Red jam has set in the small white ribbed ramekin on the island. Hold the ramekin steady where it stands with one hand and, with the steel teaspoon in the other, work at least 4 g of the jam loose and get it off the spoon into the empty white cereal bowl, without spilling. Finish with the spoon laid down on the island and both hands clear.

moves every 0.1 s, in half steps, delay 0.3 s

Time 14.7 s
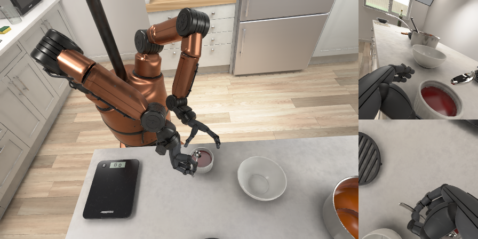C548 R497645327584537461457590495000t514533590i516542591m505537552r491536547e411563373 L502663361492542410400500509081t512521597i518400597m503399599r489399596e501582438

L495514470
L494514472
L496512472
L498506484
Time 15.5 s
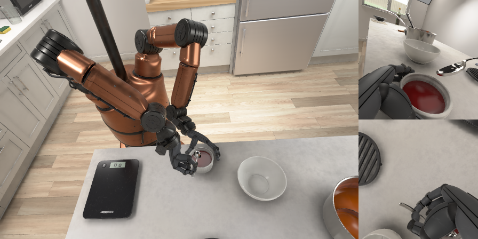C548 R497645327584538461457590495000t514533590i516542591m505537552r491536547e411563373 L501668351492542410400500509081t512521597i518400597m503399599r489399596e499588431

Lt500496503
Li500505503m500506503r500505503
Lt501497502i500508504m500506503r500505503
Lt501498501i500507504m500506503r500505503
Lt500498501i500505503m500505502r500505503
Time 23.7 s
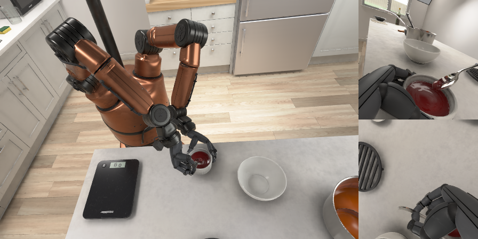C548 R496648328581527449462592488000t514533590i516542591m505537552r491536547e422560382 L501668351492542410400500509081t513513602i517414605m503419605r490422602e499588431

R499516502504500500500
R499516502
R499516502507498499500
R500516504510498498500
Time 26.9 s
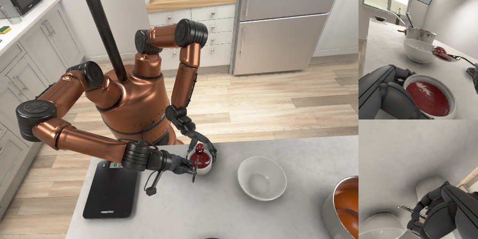C548 R497652329594525478492580560000t515533590i516542591m505537552r491536547e387598348 L501668351492542410400500509081t513513602i517414605m503419605r490422602e499588431

hold
R500486496495506511500
R503472488492512520500
R523464477486520512500
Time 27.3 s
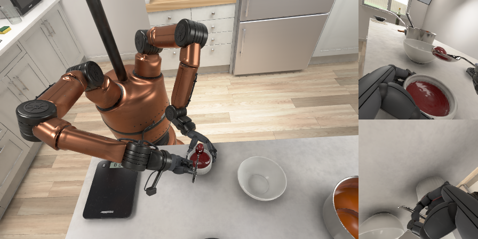C548 R497652329594525478492580559000t515533590i516542591m505537552r491536547e387598348 L501668351492542410400500509081t513513602i517414605m503419605r490422602e499588431

R544466462483526499500
R560468454482528492500
R570472451479530487500
R573474450479530483500
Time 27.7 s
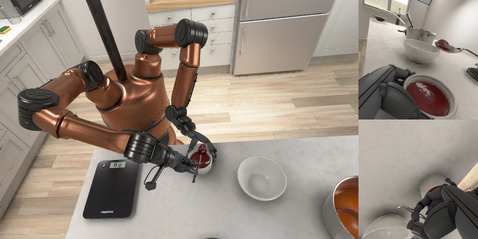C548 R500647325589531465492584554000t515533590i516542591m505537552r491536547e396587352 L501668351492542410400500509081t513513602i517414605m503419605r490422602e499588431

R572474452481530483500
R567476458481530483500
R563474468477528486500
R554468479471516497500
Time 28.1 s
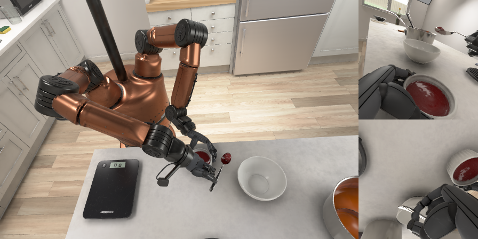C548 R515641313581515443512590541000t515533590i516542591m505537552r491536547e413583358 L501668351492542410400500509081t513513602i517414605m503419605r490422602e499588431

R543466490467504512500
R532470502465498522500
R525472513461496527500
R522470520460494529500
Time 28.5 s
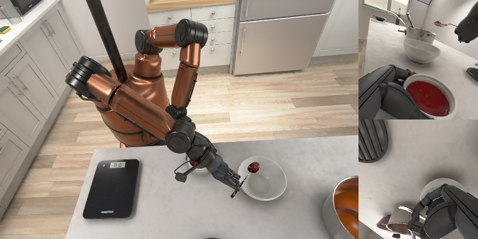C548 R529633306572498431519597518000t515533590i516542591m505537552r491536547e432580371 L501668351492542410400500509081t513513602i517414605m503419605r490422602e499588431

R521468522463494528500
R519472521463494528500
R519472523462492530500
R521470524462492530500
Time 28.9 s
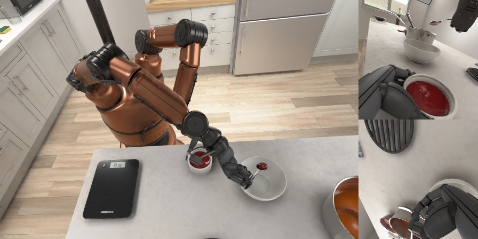C548 R534627310575494435501600492000t515533590i516542591m505537552r491536547e441577383 L501668351492542410400500509081t513513602i517414605m503419605r490422602e499588431

R521470522463494528500
R521470524463494528500
R519470523462492530500
R519470521462492530500
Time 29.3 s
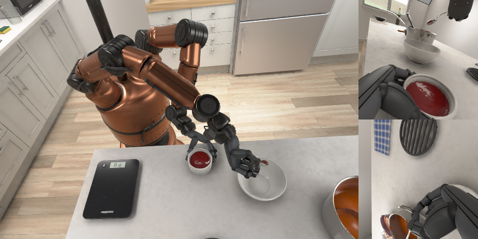C548 R539621315581493441481591464000t515533590i516542591m505537552r491536547e447577391 L501668351492542410400500509081t513513602i517414605m503419605r490422602e499588431

R519470521463492528500
R519470523463492528500
R519470523463494528500
R517474518469494524500
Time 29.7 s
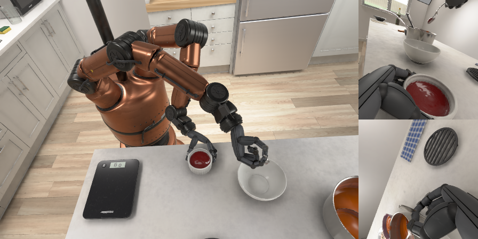C548 R543615320585496448465570438000t515533590i516542591m505537552r491536547e451579397 L501668351492542410400500509081t513513602i517414605m503419605r490422602e499588431

R514480514475496518500e512508522
R507488509485498509500
hold
hold
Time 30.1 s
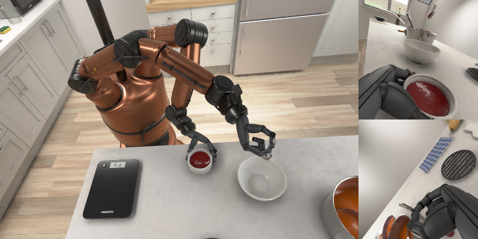C548 R547609324588500453458545421000t515533590i516542591m505537552r491536547e454580402 L501668351492542410400500509081t513513602i517414605m503419605r490422602e499588431

hold
hold
R500624500
R498736499
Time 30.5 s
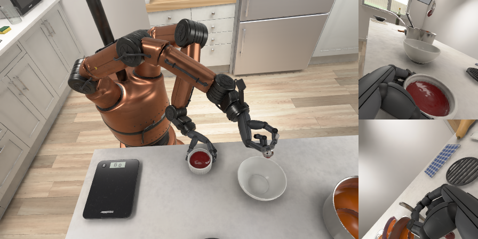C548 R548608325588500453457540419000t516532590i516542591m505537552r491536547e454580403 L501668351492542410400500509081t513513602i517414605m503419605r490422602e499588431

R501598498
R500352500
R494298504e455400494
R492406503e478458500
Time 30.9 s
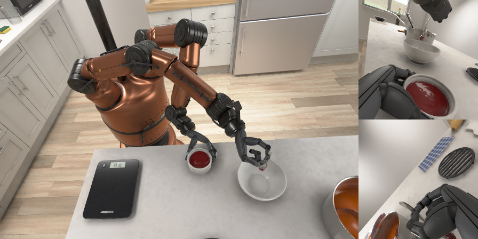C548 R549635324588500453457540419000t516532590i516542591m505537552r491536547e461593403 L502668351492542410400500509081t514513602i518414605m503419605r490422602e499588432

R504564500 L503500499
R505702498
R500666500
R497446501
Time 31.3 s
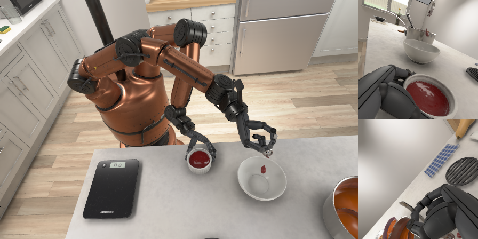C548 R547609325588499453457541419000t516532590i516542591m505537552r491536547e456583403 L501668351492542410400500509081t513513602i517414605m503419605r489422602e499588431

R497296503
R494354504e465430496
R500496500e502498505
R505652498e540574512
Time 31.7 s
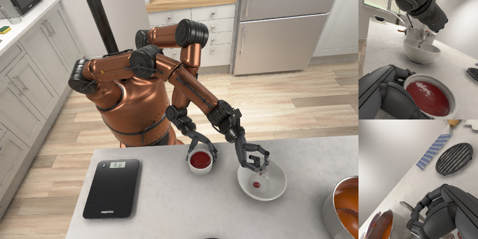C548 R548619324588499453457540419000t516532590i516542591m505537552r491536547e456583403 L501668351492542410400500509081t513513602i517414605m503419605r490422602e499588431

R503716499e553620509
R497542501e509522504
R497326501e459406494
R494312504e454406490
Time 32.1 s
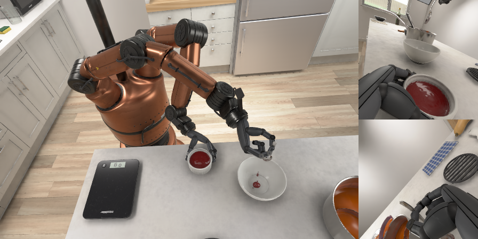C548 R548630325588501453457540419000t516532590i516542591m505537552r491536547e461594404 L501668351492542410400500509081t513513602i517414605m503419605r489422602e499588431

R497434503
R505596498
R504724500
R497710501t502512494
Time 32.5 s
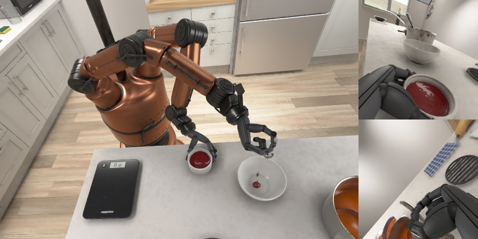C548 R547608325588499453457541419000t516532590i516542591m505537552r491536547e455581403 L501668351492542410400501509081t513513602i517414605m503419605r489422602e499588431

R496600500
R493514497504502495500
R485494489514504488500e497488497
R478492480523506481500
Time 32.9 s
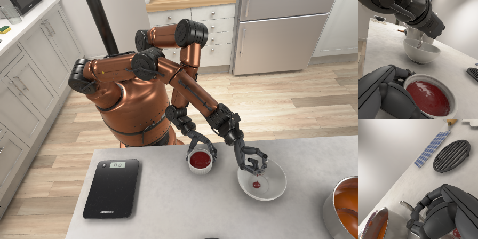C548 R548644324588500453457540419000t515532590i516542591m505537552r491536547e463600404 L501668351492542410400500509081t513513602i517414605m503419605r490422602e499588432

R475488472530508475500
R472486469533510473500
R469484470533510473500
R469484470531510472500
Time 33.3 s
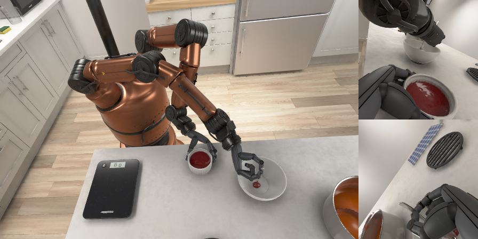C548 R545643321586496450460555427000t515533590i516542591m505537552r491536547e460596401 L501668351492542410400500509081t513513602i517414605m503419605r490422602e499588432

R471486471531512472500
R474488474530510475500
R479488478524506479500
R485492485514504486500
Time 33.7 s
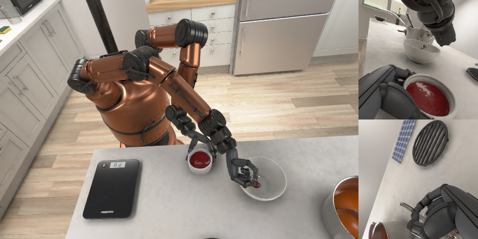C548 R538640314581491442469578446000t515533590i516542591m505537552r491536547e455589395 L501668351492542410400500509081t513513602i517414605m503419605r490422602e499588432

R493496495507502494500
hold
hold
R499496497
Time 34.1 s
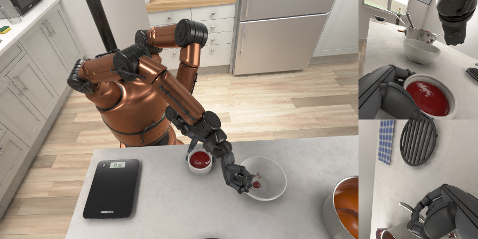C548 R534638310577490436478589460000t515533590i516542591m505537552r491536547e452585391 L501668351492542410400500509081t513513602i517414605m503419605r490422602e499588432

R490488487509504495500
R479480478516506492500
R457480493518500499500
R437486517518494509500
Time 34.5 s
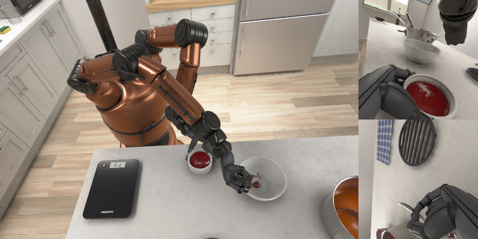C548 R534637309576491436479590461000t515533590i516542591m505537552r491536547e451585390 L501668351492542410400500509081t513513602i517414605m503419605r490422602e499588432

R426490539517488518500e441420502
R419498549515484521500
R418500553514482523500 Lt498492502
R418500553515482526500
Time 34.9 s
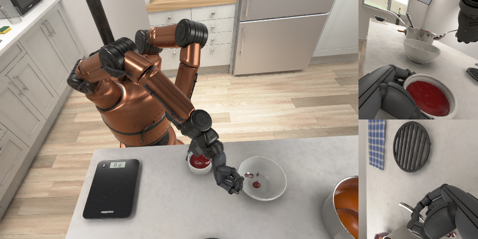C548 R523634309577501436477594474000t515533590i516542591m505537552r491536547e441572388 L501668351492542410400500509081t513513602i517414605m503419605r490422602e499588431

R420502551515484526500
R426508547513484525500
R451526534504488517500
R473544517496494509500
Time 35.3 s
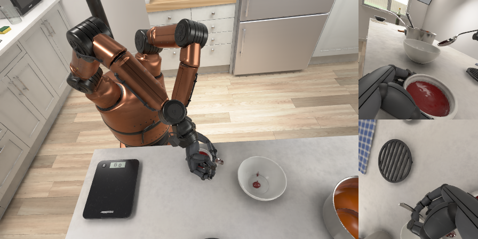C548 R505635321582522448463591480000t515533590i516542591m505537552r491536547e423559385 L501668351492542410400500509081t513513602i517414605m503419605r490422602e499588431

R492550510493498506500
R497540503494500504500
R497522501e528508516
Re513504510
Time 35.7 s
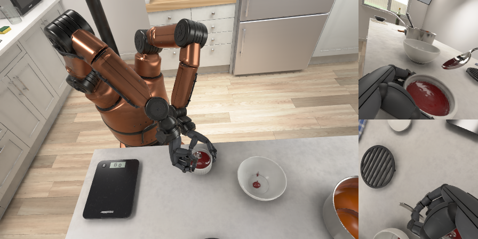C548 R496642327583531454455587478000t515533590i516542591m505537552r491536547e423557387 L501668351492542410400500509081t513513602i517414605m503419605r489421602e499588431

hold
hold
hold
hold
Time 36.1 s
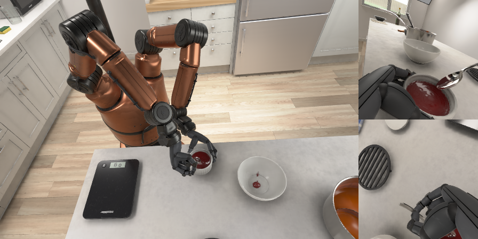C548 R496646327583532453454586477000t515533590i516542591m505537552r491536547e426558389 L501668351492542410400500509081t513513602i517414605m503419605r489421602e499588431

R499500502485500505500e514502512 Lt500492501
R500502504472498510500
R504510512470498509500
R503518514475498507500
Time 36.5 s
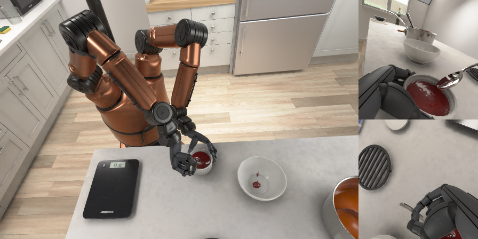C548 R496646327582531452453585475000t515533590i516542591m505537552r491536547e427558390 L501668351492542410400500509081t513513602i517414605m503419605r489421602e499588432

R501520509
R500518504501500498500
R499518502505500498500
R500516500507500499500
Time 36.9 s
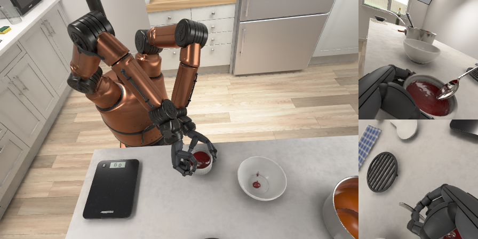C548 R497649329581527448449575459000t515533590i516542591m505537552r491536547e432561391 L501668351492542410400500509081t513512602i517414605m503419605r489421602e499588431

R500516500510500498500
R499516502512500496500
R499516502517502496500
R499514502522502494500
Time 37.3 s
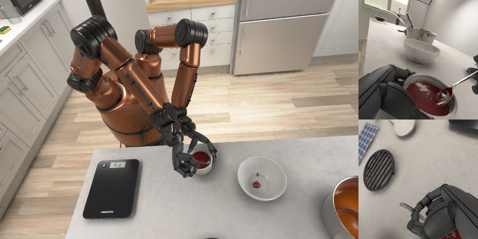C548 R497653329582528449450578462000t515533590i516542591m505537552r491536547e432563388 L501668351492542410400500509081t513512602i517414605m503419605r489421602e499588431

R500514504525502491500
R500510504526502489500
R500508506526504489500
R500508506528506490500
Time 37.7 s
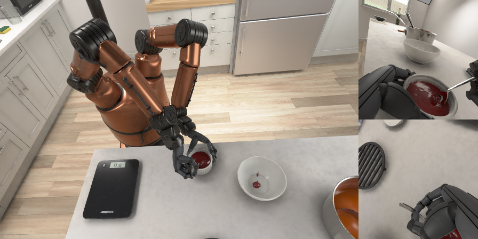C548 R497657330582531452453584474000t515533590i516542591m505537552r491536547e430564386 L501668351492542410400500509081t513512602i517414605m503419605r489421602e499588431

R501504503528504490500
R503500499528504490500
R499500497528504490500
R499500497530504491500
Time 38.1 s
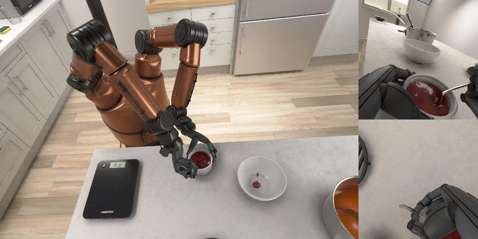C548 R497659331583534457459591494000t515533590i516542591m505537552r491536547e434564390 L501668351492542410400500509081t513512602i517414605m503419605r489421602e499588431

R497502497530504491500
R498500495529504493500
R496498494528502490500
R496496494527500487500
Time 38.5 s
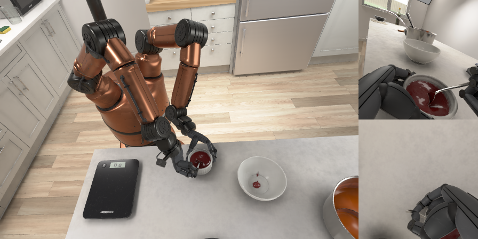C548 R497659330585537462466593516000t514533590i516542592m505537552r491536547e437566391 L501668351492542410400500509081t513512602i517414605m503419605r489421602e499588431

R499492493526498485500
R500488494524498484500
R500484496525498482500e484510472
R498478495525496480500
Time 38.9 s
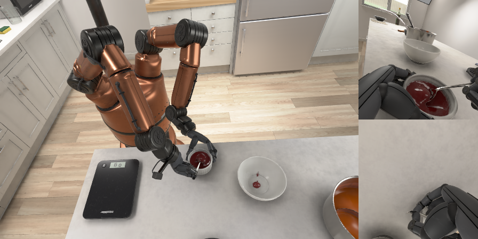C548 R497659329587537469474590535000t513533590i516542592m505537552r491536547e435568385 L501668351492542410400500509081t513512602i517414605m503419605r489421602e499588431

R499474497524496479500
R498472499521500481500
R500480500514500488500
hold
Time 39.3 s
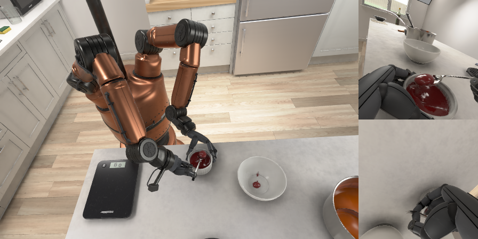C548 R497655328593530477485584552000t513533590i516542592m505537552r491536547e430570378 L501668351492542410400500509081t513512602i517414605m503419605r489421602e499588432

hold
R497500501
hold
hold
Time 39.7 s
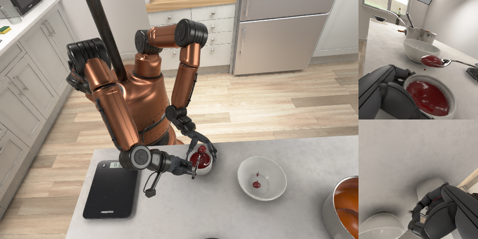C548 R497652328595525480491581558000t513533590i516542592m505537552r491536547e429570377 L501668351492542410400500509081t513512602i517414605m503419605r489421602e499588431

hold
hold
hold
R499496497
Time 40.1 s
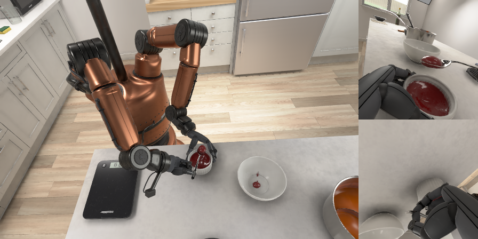C548 R497652328595525480491581558000t513533590i516542592m505537552r491536547e428570377 L501668351492542410400500509081t513512602i517414605m503419605r489421602e499588432

R498486488495496491500
R498474478489492485500
R516466466486500481500
R542464457482512480500
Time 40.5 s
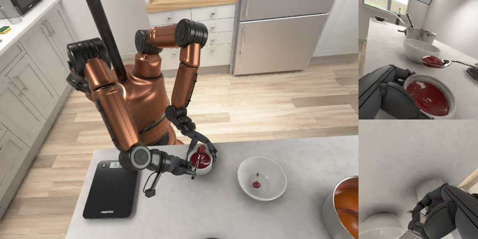C548 R497651328595524480491581558000t513533590i516542592m505537552r491536547e428570376 L501668351492542410400500509081t513512602i517414605m503419605r489421602e499588431

R562468454479520483500
R569472453480526485500t506511494i503490493 Lt500493502i500508502m500507500
R574472453481530483500e532520507
R573472454479530483500e536524508
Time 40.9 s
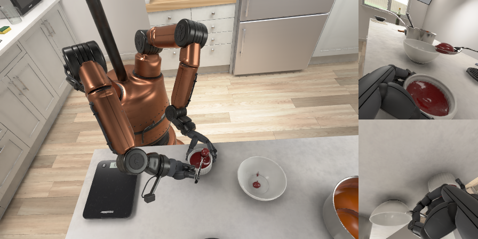C548 R503644319596508475505588548000t513533590i516542592m505537552r491536547e427572374 L501668351492542410400500509081t513512602i517414605m503419605r489421602e499588432

R571472460479530483500
R564474466478528485500
R554472479474520496500
R547470491468508509500
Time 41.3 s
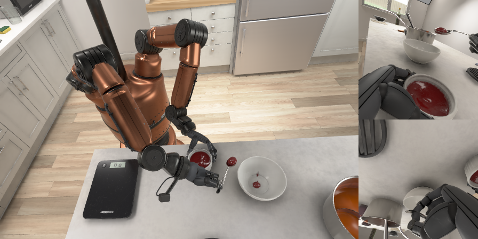C548 R519637308589491455524592530000t514533590i516542592m505537552r491536547e434577375 L501668351492542410400500509081t513513602i517415606m503419605r489422602e499588431

R537468504465500518500
R531468515460496524500
R526468521459494526500
R524466525459494526500
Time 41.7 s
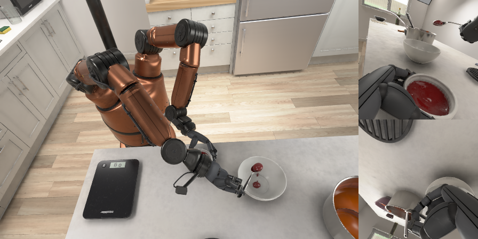C548 R530631304584481449527596507000t515533590i516542592m505537552r491536547e440580379 L501668351492542410400500509081t513513602i517415605m503419605r489422602e499588431

R522466524461494525500e524490542
R522468524461494525500
R522468524459494526500
R522468524461492525500
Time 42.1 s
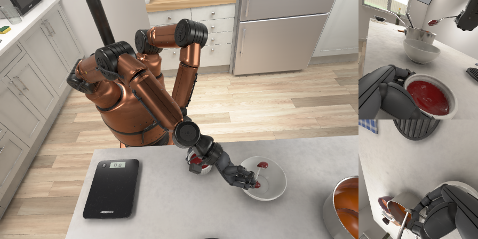C548 R536624309589483458508597478000t515533590i516542592m505537552r491536547e445577388 L501668351492542410400500509081t513513602i517415605m503419605r489421602e499588431

R519472521467494523500e500492511
R517476518471496518500e483490484
R517474518471496518500e483490484
R518470520467494521500e497494501
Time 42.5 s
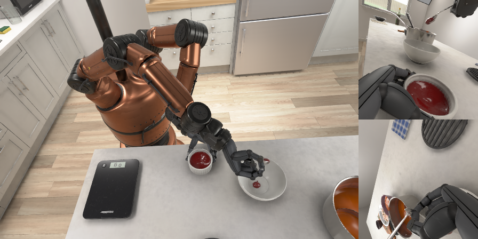C548 R541617315594490468492586450000t515533590i516542592m505537552r491536547e448576393 L501668351492542410400500509081t513513602i517415605m503419605r489421602e499588431

R523468527461492525500i503489492
R525466528459492526500 Lt499493501
R522468524461494525500
R518472520468494519500
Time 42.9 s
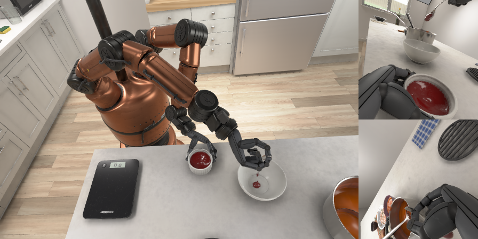C548 R545612319596498473482569430000t515533590i516542592m505537552r491536547e446574393 L501668351492542410400500509081t513513602i517415605m503419605r489421602e499588431

R515478517477496514500
R507488509488498508500
R501496503t502511494
hold
